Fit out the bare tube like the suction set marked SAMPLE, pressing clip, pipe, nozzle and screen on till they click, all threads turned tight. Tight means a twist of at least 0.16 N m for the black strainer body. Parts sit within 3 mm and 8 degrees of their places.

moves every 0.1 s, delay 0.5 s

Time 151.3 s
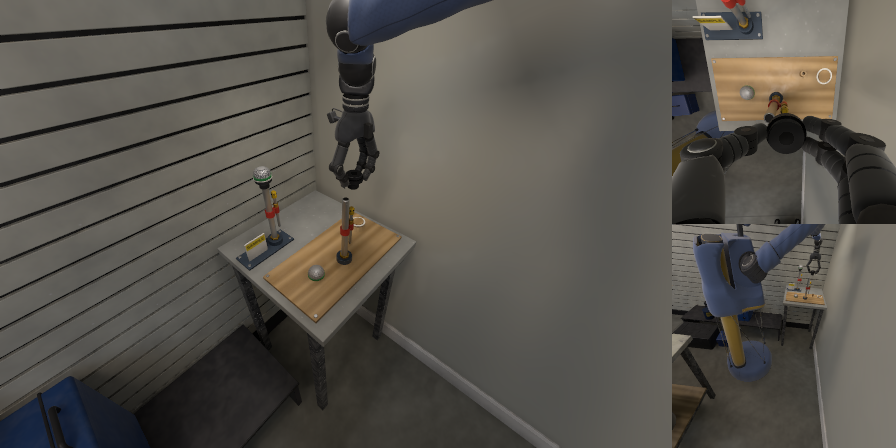C541 R511592409501600501571499571043t500468676i515533678m485533678e583471331 E511540

hold
hold
Rt500512497i500488497m500489497
hold
hold
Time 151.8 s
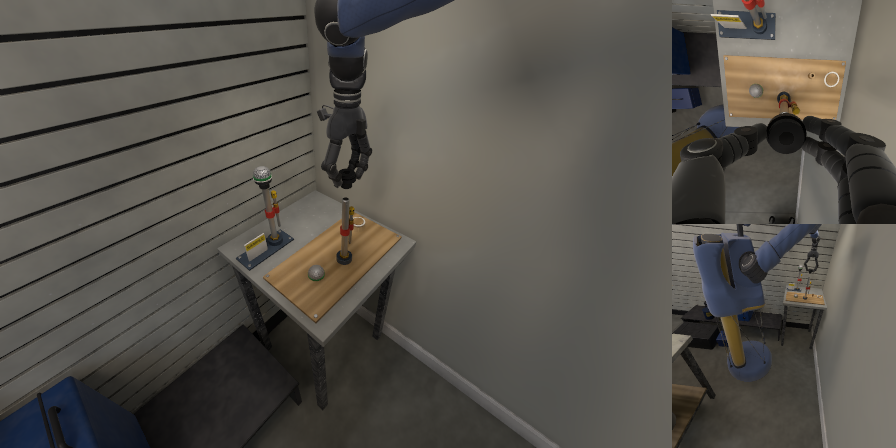C541 R507590406501600499568500574043t500468676i515533678m485533678e581469330 E511540

R498503499t500517495i500486496m500486496
R498508499t500519494i500485496
R498515498501500501500i500484496m500485496
R499519498
R499517498
R499513498
R498509499
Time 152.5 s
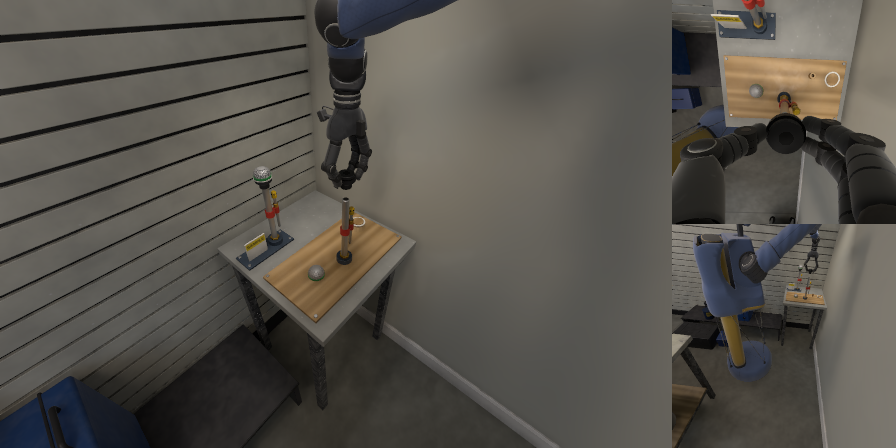C541 R507592406501600499568500574042t500468676i515533678m485532677e581470331 E511540

R499507499
R499506499
R499505499500502500500
R498503499500512500500
R498500499500525500500
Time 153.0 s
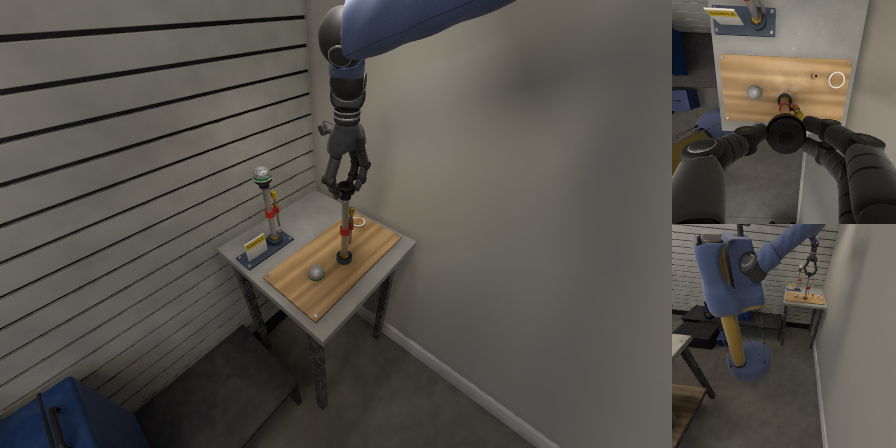C541 R507600405500600500568500574042t500468676i515532678m485532677e583474333 E511540

R498500500500539500500
R498500500500548500500
R498500500500551501500
R498500500500552501500e508519509
R498500500500552500500
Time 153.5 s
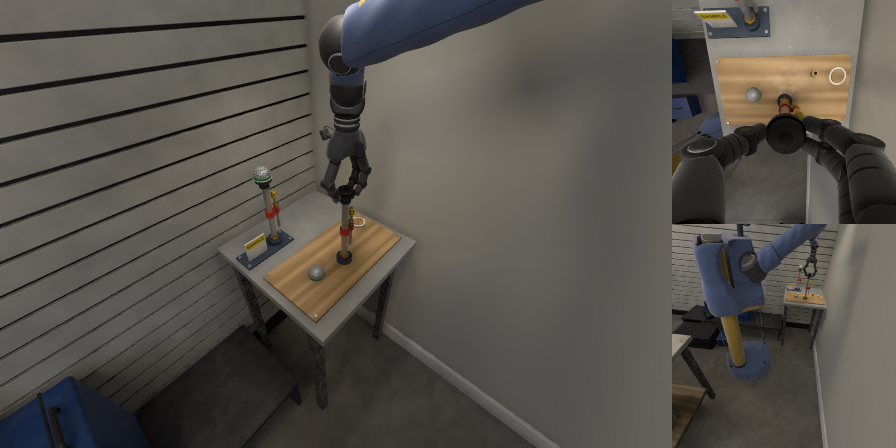C541 R507602405500600500576500565042t500468676i515532678m485532677e584476335 E511540

R498500500500552500500
R498500500500552501500
R499500500500552501500
R499500499500552501500e505518508
R499500500500551500500
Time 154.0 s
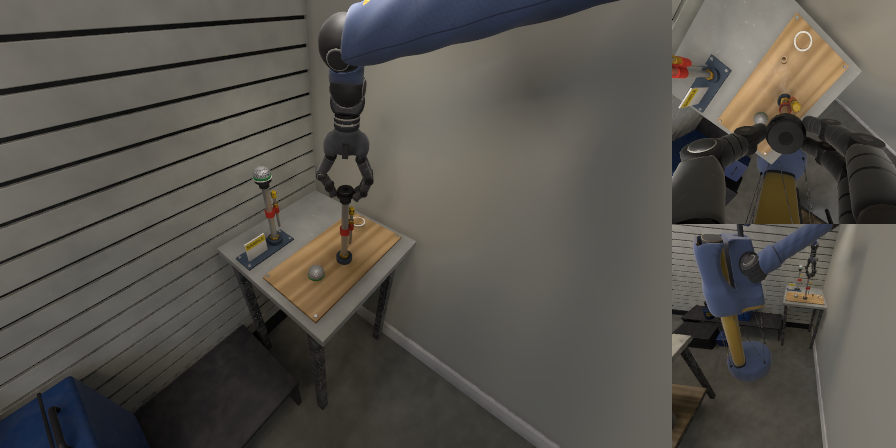C541 R507602406500600500598500483042t500468676i515532678m485532677e589485339 E511540

R499500500500550500500
R499500500500550501500
R500500500500550500500e505516506
R500500499500550500500
R498500499500548500500e502511504
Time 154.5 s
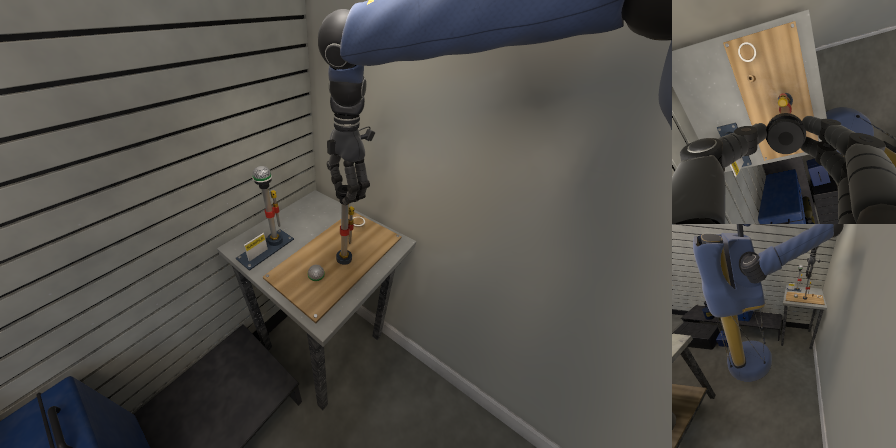C541 R507602406500600500543500410042t500468676i515532677m485532677e593494342 E511540

R499500499500545500500e499498499
R499500499500543500500
R499500498500543500500e501505502
R499500499500544500500e500502501
R500500499500544500500e498495499
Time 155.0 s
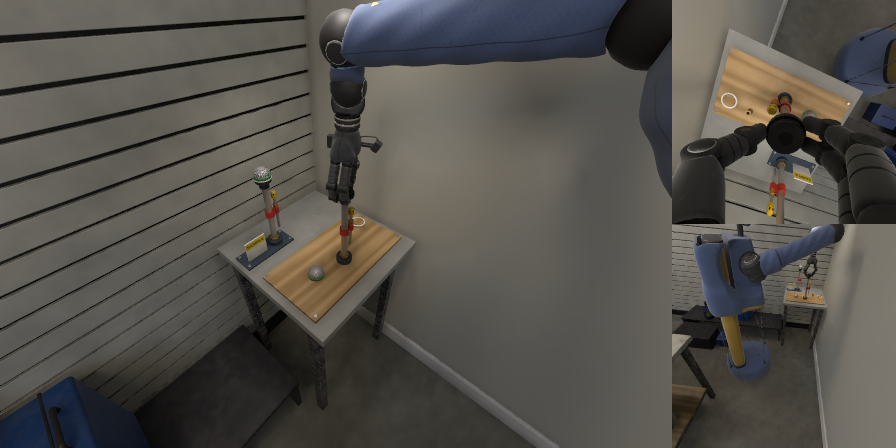C541 R507603406500600500455500411042t500468676i515532677m485532677e596502345 E511540

R499500498500544500500
R499500498500543500500
R499500499500543500500e501504501
R499500499500544501500e498494498
R498499497500546500500
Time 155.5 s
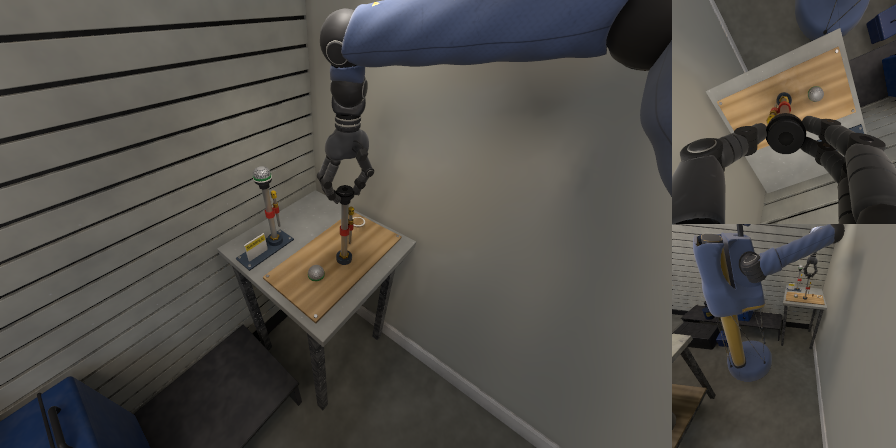C541 R507603406500600500402500478042t500468676i515532677m485532677e595501345 E511540

R498499498500548500500e501506502
R498500499500547500500e499498499
R499500499500545500500e499497499
R498499498500539500500e499497499
R498499499500532501500e497489496
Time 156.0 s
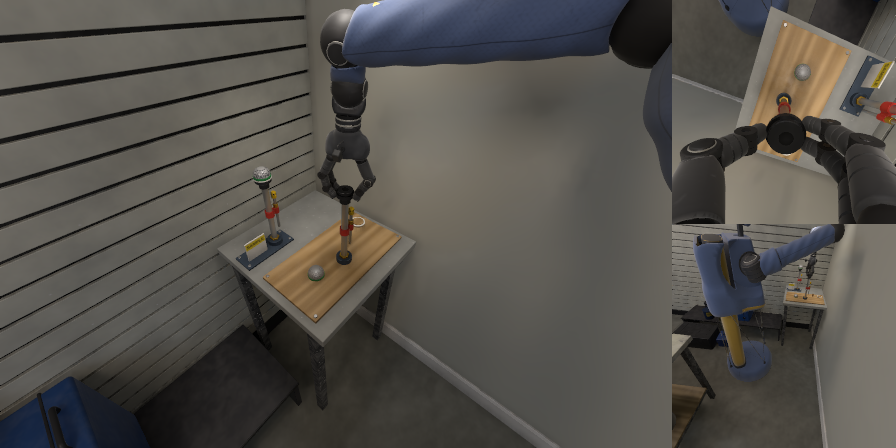C541 R508603406500600500412500548042t500468676i515532678m485532677e596501345 E511540

R498499499500521500500e495486495
R499499499500509500500
hold
hold
Rt500518495i500486497
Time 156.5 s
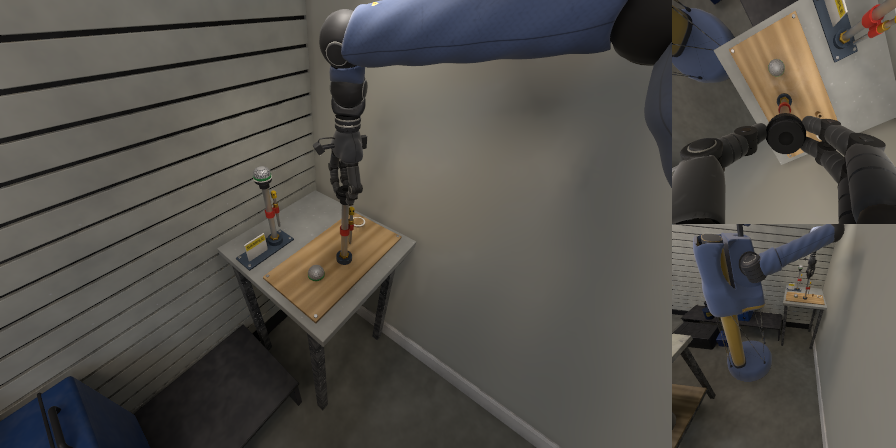C541 R507603405500600500478500597042t500468676i515532678m485532677e595498344 E511540

R499499498500499500500t500509498i500493499m500493499e498497499
R498500498500498500500t500499500i500500501m500500501e496493498
R498499499501497500500t500498500i500501500m500502500e495491497
R499500500501495500500t500497500i500503500m500503500e495491497
R499500500500486500500t500497500i500504500m500504500
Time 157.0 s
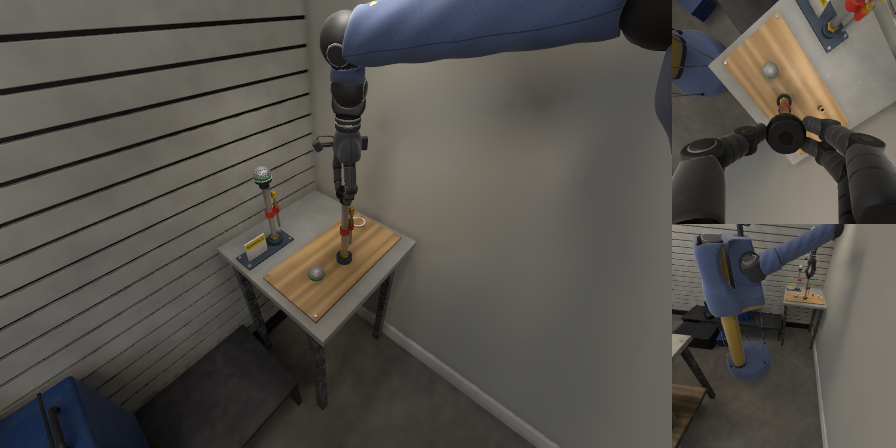C541 R507603405500600500485500599042t500468676i515532678m485532677e595496343 E511540

R500499499500474500500t500494500i500505500m500506500
R499498499500462500500t500495500m500504500e493488496
R499498499500454499500
R499498500501453499500
R499499500500455500500
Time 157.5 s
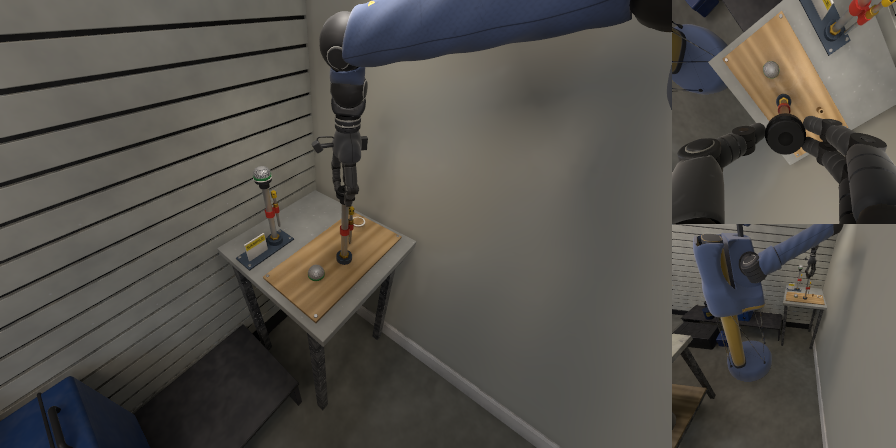C541 R507603405500600500475500597049t500464676i515536678m485536678e593491341 E511540

R499499500500455500500
R499499501500452500500
R499498500501449500500
R499499499501449500500
R498498499500448499500e485484493
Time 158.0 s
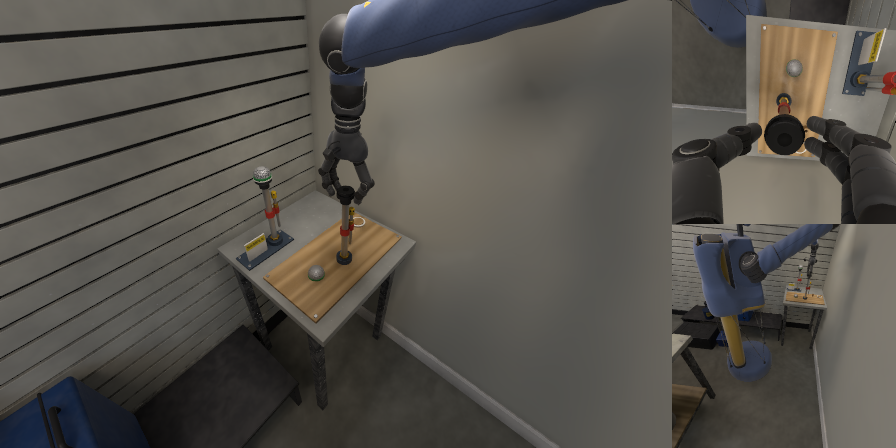C541 R508603405500600500414500551057t500459676i515539678m485539678e589484338 E511540

R497499500500448499500
R497498500500449500500e483483492
R498499499500449500500
R499498499501449500500
R499499499501449500500e483485491
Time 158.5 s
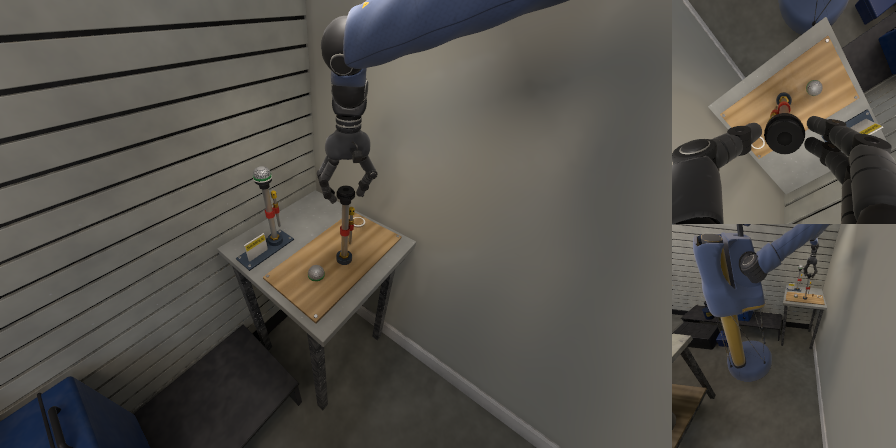C541 R507603406500600500407500463057t500459676i515539678m485539678e584477335 E511540

R498498500501449500500
R497498499500448500500
R498499498500449500500e480487491
R499499498501449500500
R499498498501449500500
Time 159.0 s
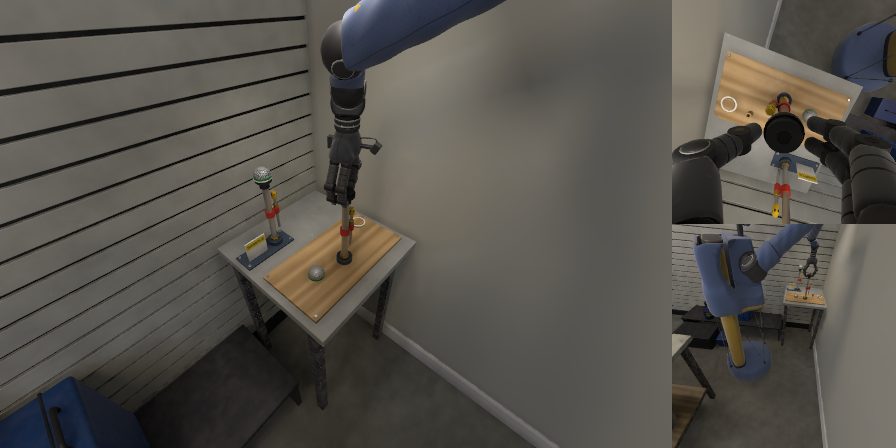C541 R507603406500600500475500403057t500459676i515539678m485539678e575467330 E511540

R498498498500448500500i500499500
R498499499500448500500t500502500i500498500m500499500e475490491
R499499499501449500500t500508499i500493499m500494500
R499498498501456500500t500501500i500499500m500499500e486495495
R499498498500466500500t500507499i500494499m500494499e502503503
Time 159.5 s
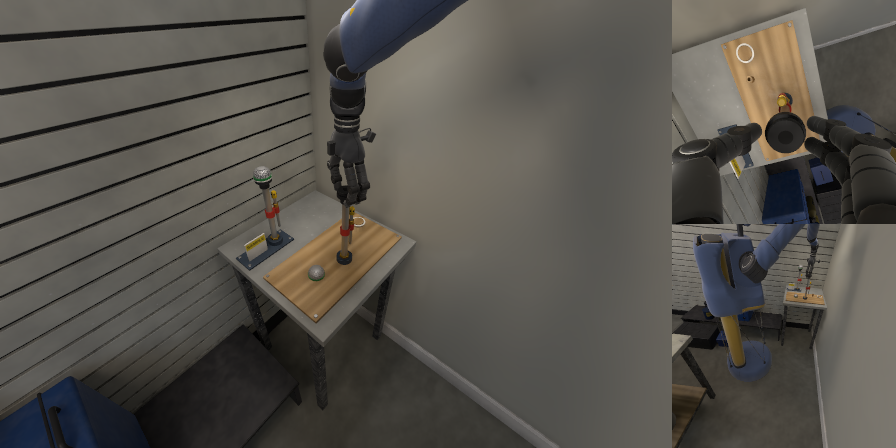C541 R507603406500600500556500417057t500459676i515539678m485539678e567460325 E511540

R500499499500479500500t500512497i500490498m500490498e511508508
R500500500500493500500t500518495i500485497m500485497e513509509
R499499499500501500500t500516496i500485497e511508508
R498499499500503500500t500517495i500483496m500488497e509508508
R498499499500503500500t500518495e509508508
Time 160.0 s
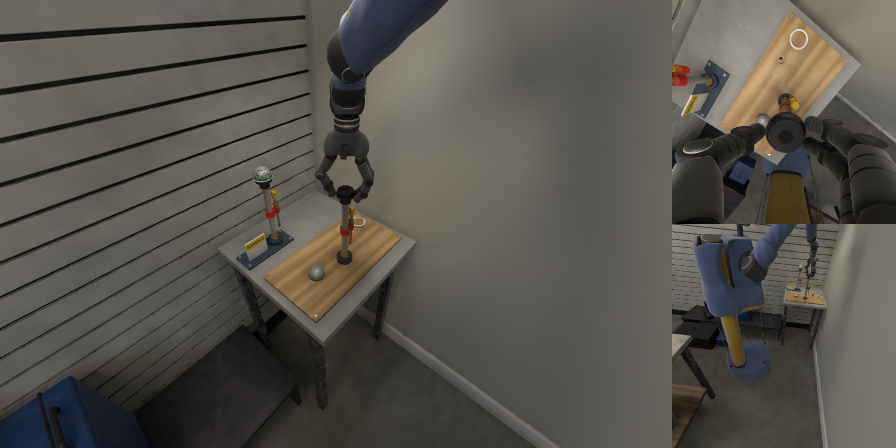C541 R507603406500600500600500496050t500464676i515536678m485536678e557454320 E511540

R499499499500503500500e509509508
R499499499500503500500e507508507
R499499499500503500500e503506505
R498499500500510500500e504507506
R498499500500521500500
